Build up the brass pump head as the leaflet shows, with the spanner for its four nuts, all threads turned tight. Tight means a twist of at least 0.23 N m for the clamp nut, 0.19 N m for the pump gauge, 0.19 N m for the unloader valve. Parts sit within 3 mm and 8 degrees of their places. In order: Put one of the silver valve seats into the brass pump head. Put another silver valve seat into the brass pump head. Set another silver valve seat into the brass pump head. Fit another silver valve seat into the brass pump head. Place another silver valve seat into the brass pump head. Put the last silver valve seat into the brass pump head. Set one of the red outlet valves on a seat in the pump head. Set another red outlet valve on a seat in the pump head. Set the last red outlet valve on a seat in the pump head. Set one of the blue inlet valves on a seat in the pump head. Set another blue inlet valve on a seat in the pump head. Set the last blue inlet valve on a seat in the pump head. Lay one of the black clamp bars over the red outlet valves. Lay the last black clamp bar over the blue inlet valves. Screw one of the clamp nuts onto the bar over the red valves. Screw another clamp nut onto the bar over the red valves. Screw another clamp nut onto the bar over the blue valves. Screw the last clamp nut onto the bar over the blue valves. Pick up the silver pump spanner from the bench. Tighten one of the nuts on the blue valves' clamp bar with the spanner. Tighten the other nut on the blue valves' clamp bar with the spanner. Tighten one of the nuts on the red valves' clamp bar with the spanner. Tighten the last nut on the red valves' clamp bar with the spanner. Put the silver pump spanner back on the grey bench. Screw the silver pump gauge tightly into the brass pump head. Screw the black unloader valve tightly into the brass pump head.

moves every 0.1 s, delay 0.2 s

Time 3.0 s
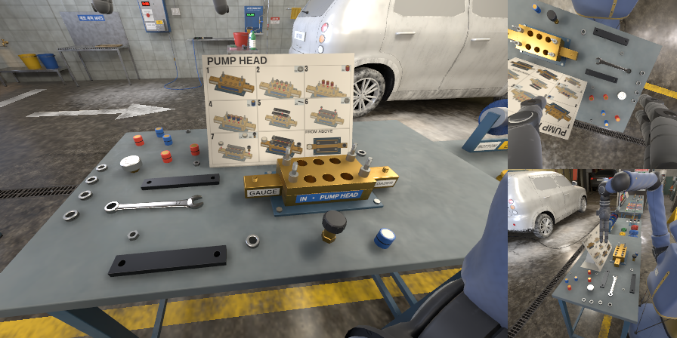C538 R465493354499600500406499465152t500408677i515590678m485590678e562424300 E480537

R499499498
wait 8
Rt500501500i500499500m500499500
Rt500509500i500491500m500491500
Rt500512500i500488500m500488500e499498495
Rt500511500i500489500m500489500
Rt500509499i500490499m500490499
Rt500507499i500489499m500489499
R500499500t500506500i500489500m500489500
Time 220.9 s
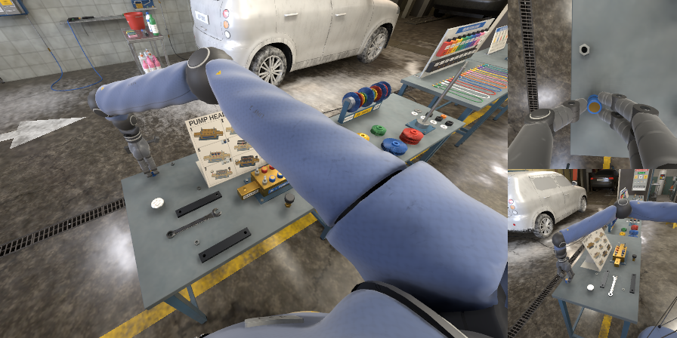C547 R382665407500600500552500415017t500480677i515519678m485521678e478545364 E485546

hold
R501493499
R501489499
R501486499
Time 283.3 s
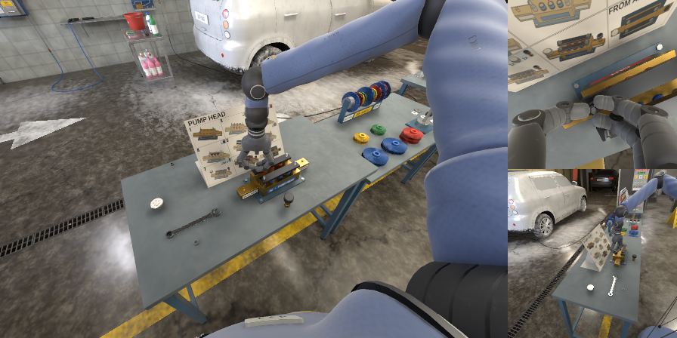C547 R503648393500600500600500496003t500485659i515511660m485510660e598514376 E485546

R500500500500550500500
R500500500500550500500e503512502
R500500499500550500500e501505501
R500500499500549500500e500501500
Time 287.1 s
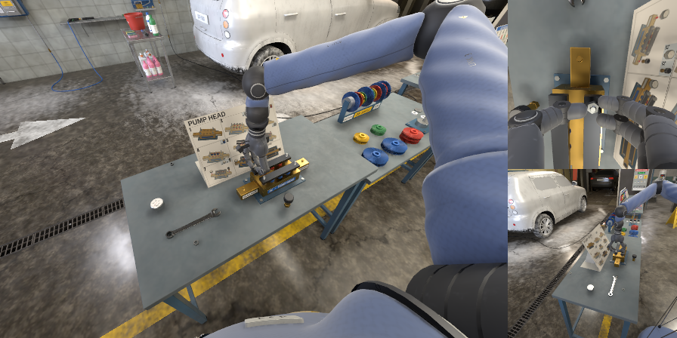C547 R503648392500600500444500583014t500481658i515518660m485517660e603524377 E485546

R499498499500450500500
R499498500501450500500e497492499
R499499500501450500500
R499498499500449500500e495491499
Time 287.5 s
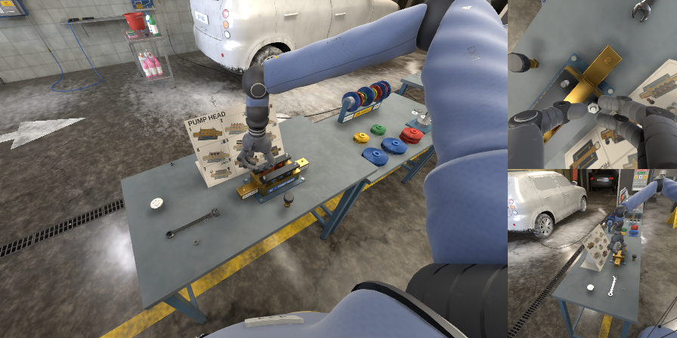C547 R503647392500600500403500526015t500481658i515518660m485517660e602520376 E485546

R499499499500449500500
R499499500500450500500e496491499
R499499499500450500500
R499498499500450500500e495489498
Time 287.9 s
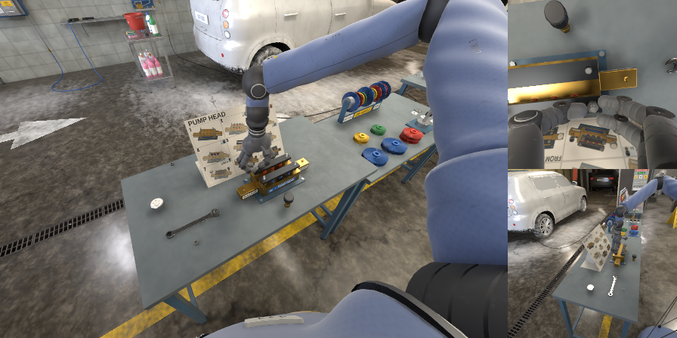C547 R503648393500600500411500455015t500481658i515518660m485517660e600516376 E485546

R499499499500449500500
R499498499501449500500
R498498499501450500500e495491499
R499499499500450500500
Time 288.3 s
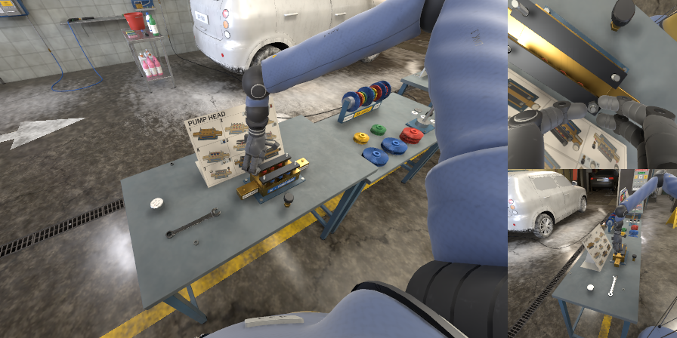C547 R503647393500600500463500407015t500481658i515518660m485517660e597511375 E485546

R499498499500450500500e493488498
R499498498500449500500
R499498498500449500500
R499499498500450500500e493490498
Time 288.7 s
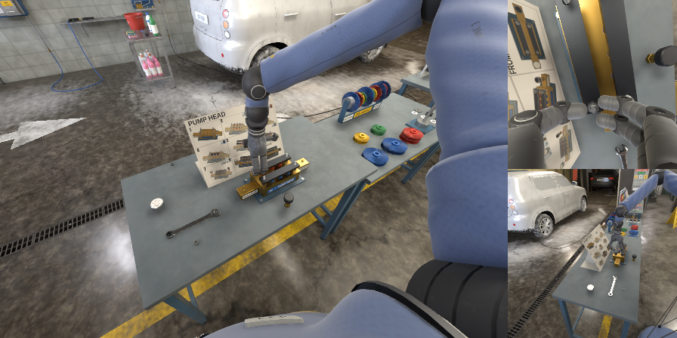C547 R503648393500600500534500406015t500481658i515518660m485517660e595506374 E485546

R499499499501450500500
R498498498501449500500
R499498498500450500500e493491498
R499498498500450500500
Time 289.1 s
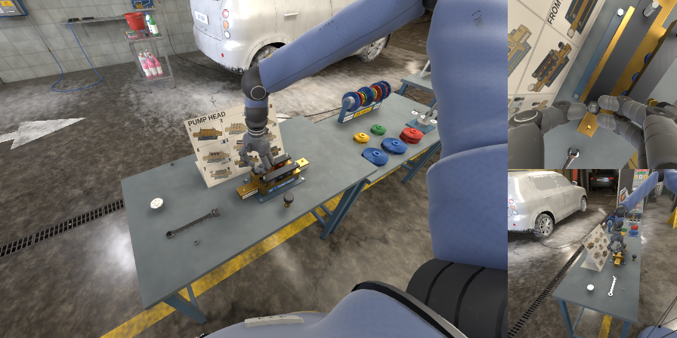C547 R503648393500600500588500452015t500481658i515518660m485517660e591501373 E485546

R500499498500450500500e492490498
R499500498500449500500
R500500498500449500500t500501500i500499500m500499500e491490498
R500501498500453500500t500506500i500495500m500495500e500502501
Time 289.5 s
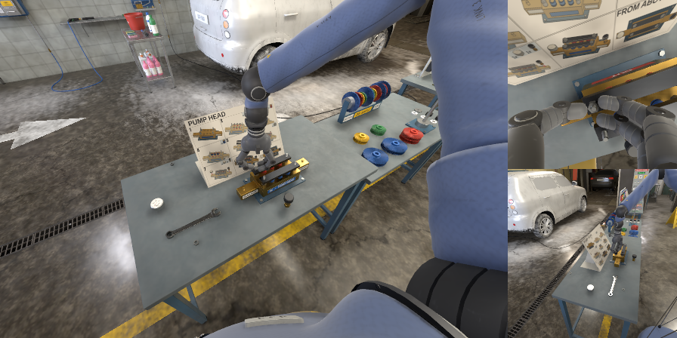C547 R503648393500600500597500522015t500481658i515518660m485517660e588496372 E485546

R500500498500459500500e514520505
R500500498500472500500i500495500m500495500e518525506
R500500499500487500500t500503500i500495500m500495500
Rt500498500i500495500m500495500
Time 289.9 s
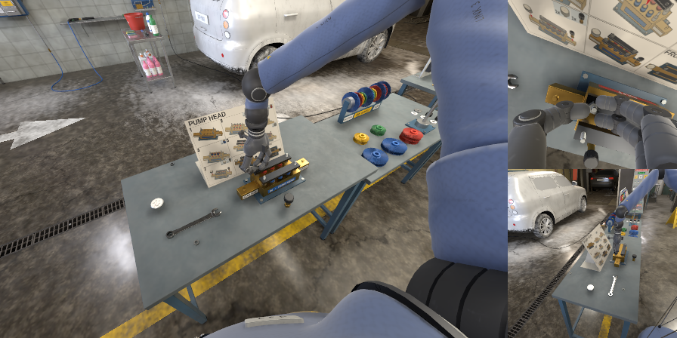C547 R503648392500600500565500576006t500485658i515514660m485513660e588497373 E485546

Ri500495500m500495500
R499500499500510500500t500501499i500499499m500499499e509515504
R499500499500524500500t500504498i500498498m500498498
R499500499500537500500m500497497
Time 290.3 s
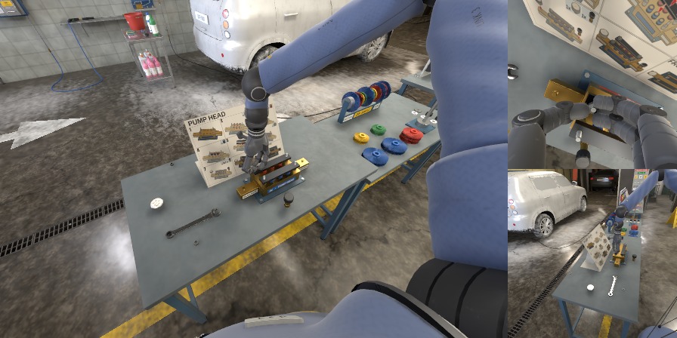C547 R503648392500600500561500579004t500484658i515510661m485510661e590500373 E485546

R499499499500545500500t500505498i500497498m500495497
R499499499500550500500e506515503
R499499499500551500500t500505498i500496498
R499499499500551500500t500506498i500495498m500494497
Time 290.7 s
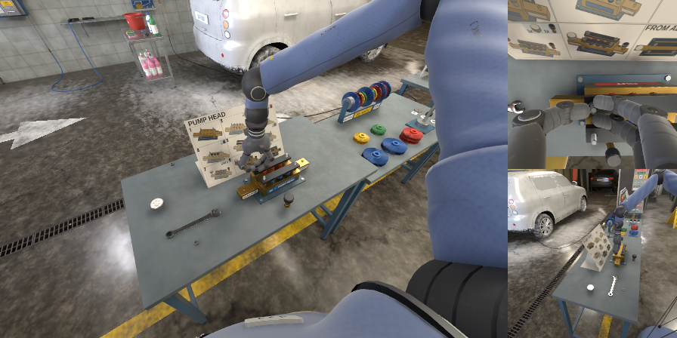C547 R503648392500600500593500537003t500485658i515511660m485511661e594506375 E485546

R499499499500551500500e506513502
R499499499500551499500
R500500499500550499500
R500500499500550500500e506513502
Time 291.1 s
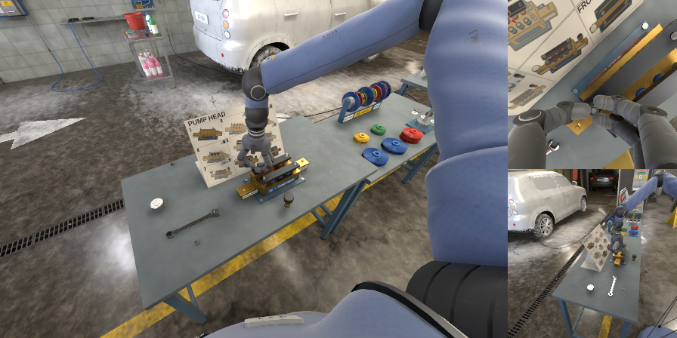C547 R502648393500600500594500465003t500485658i515511661m485511661e597511375 E485546

R500500499500551500500
R500500498500551500500
R500500498500550500500e506512501
R500500498500550500500
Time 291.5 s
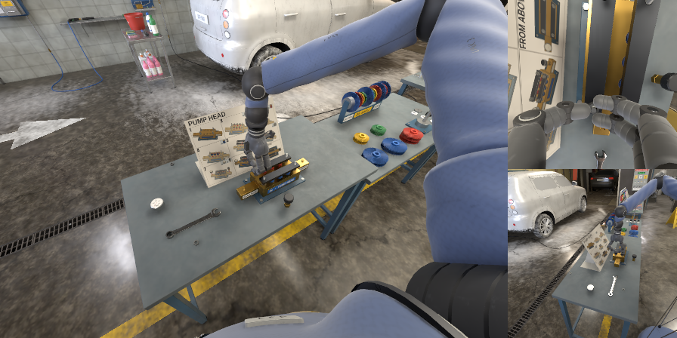C547 R503648393500600500547500412003t500485658i515511661m485511661e599515376 E485546

R499500498500550500500
R499500498500551500500e504512502
R499500498500551500500
R499500498500550500500
